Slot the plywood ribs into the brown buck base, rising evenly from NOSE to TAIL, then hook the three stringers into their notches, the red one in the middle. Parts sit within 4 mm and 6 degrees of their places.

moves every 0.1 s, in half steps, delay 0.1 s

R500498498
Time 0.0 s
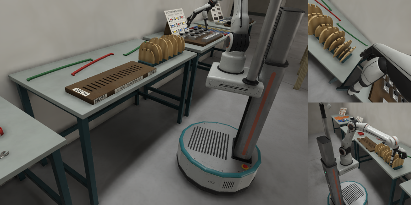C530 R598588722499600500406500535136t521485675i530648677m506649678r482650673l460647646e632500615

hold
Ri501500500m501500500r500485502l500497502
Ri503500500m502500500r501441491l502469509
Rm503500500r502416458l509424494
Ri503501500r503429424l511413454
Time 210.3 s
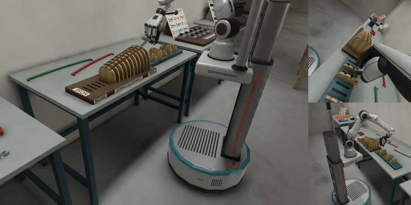C530 R508607651498600499444498417018t521547677i534586678m509587678r486557594l470555585e581487617

R515532519
R506524508
R502510500
R502502498
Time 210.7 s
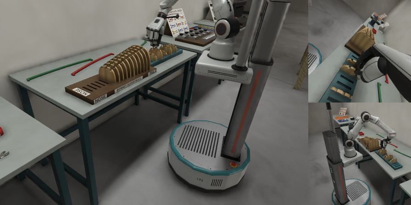C530 R510613654499600499444499417018t521547677i534586678m509587678r486557594l470555585e580489620

hold
hold
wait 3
R500500498
hold
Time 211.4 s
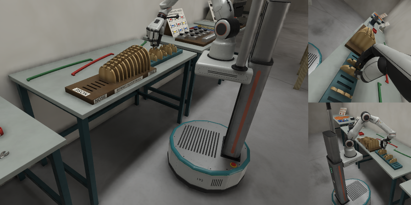C530 R510613653499600500444499417018t521547677i534586678m509587678r486557594l470555585e580489619

hold
hold
R500512498502502500500
R498526498t500503500i500497500m500497500
R498530496t500506500i500495500m500495500
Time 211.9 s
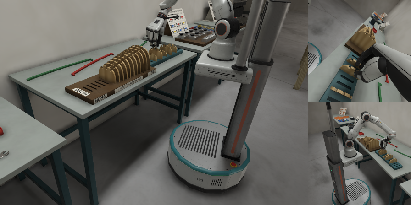C530 R510614653499600501444500417018t521547677i534586678m509587678r486557594l470555585e579489620

R500522498i500495500m500495500
R502510498t500505500i500495500m500495500
Rt500505500i500495500m500495500
R502498500t500505500i500494500m500495500
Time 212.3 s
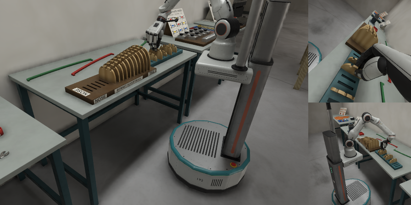C530 R509619653500600501444500417007t521552677i534581678m509581678r486557594l470555585e577491621

Rt500502499i500498499m500499499
Rt501508497i499497498m500498498r500500498l500500499
Rt502514495i498495497m500495497r500500496l501500496
R502496498t502517495i498493498m499493497r500500496
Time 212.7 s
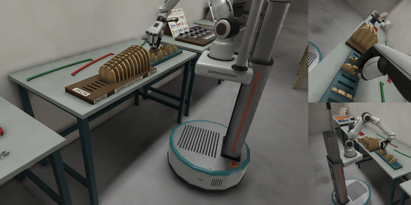C530 R509619653499600501444500417005t521553677i534579678m509579678r486557593l470555584e577491621

R502482498t502515495i498492498r500500496l501501496
R502468500r500500496l501501496
R502452500i499492497r500500496
R502442498r500501496l500501497
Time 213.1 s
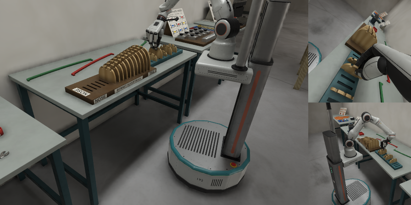C530 R509616653499600501444500417003t521555677i533579679m508579678r486557588l470556579e579490620

R498434492r499501496l500501497
R491432482500500500500
R478432465r499501496l500501497
R467434446
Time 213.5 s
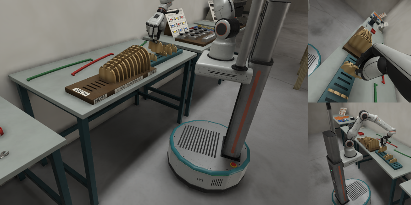C530 R508602652499600501443500418003t521555676i534578678m508579678r486558583l470558575e583485614

R458438430502500498500
R454442424r500502498l500501498
R452444421
R452444423
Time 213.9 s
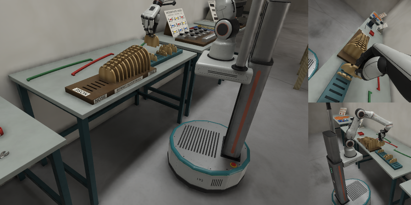C530 R499588637500600503443502418003t521555676i534578678m508579678r486559580l469559573e585481604

R452444423500500502500
R452446423
R447446419
R447454419500500500500
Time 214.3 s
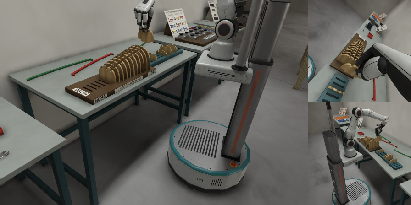C530 R488576620500600504443503418003t521555676i534578678m508579678r486560579l469559572e586478596

R445468415
R445486413
R443500409
R443512411500500502500
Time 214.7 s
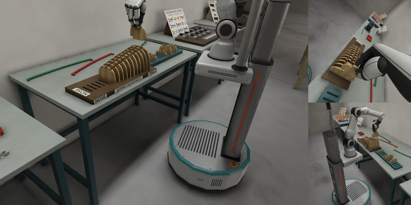C530 R476569601501600504443504418003t521555676i534578678m508579678r486560579l469559572e583478591

R445520413
R445520413500500502500
R445520411
R445522411
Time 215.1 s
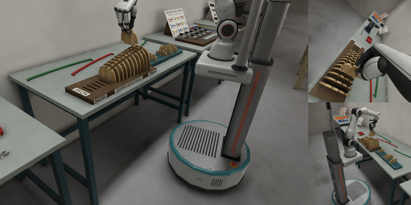C530 R463573581502600505444506418003t521555676i534578678m508579678r486560579l469559572e575481587

R445522415
R443522415500502502500
R443522413
R443524413500500504500
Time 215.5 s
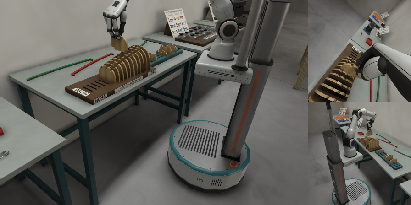C530 R449579558503600506443507418003t521555676i534578678m508579678r486560579l469559572e561489580

R445524417500500504500
R445526415500500502500
R450530421502500502500
R454538428502500502500
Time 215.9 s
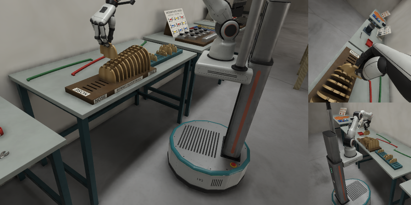C530 R437585539504600507443508418003t521555676i534578678m508579678r486560579l469559572e549500573

R465546448502500502500
R478556469504500502500
R489566487508500500500
R496572494512500495500
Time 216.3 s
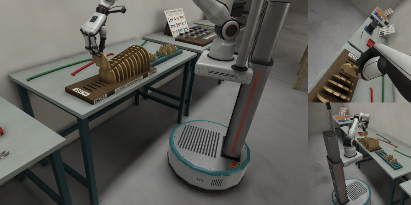C530 R430594528504599510444511418003t521555676i534578678m508579678r486560579l469559572e543508568

R498566492518502493500
R495548490524502491500
R495536488524502491500
R495530490522500491500
